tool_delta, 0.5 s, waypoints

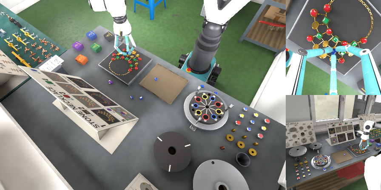R -127 621 598, 0 100 0, -86 0 50, 12, tips 0 -9 200, 11 7 199, -13 8 199. Base. Camera 668, -6 88 46, 100 7 0

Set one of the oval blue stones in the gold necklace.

R500500512500500498488t500503499i496497499m504497499 B500500500
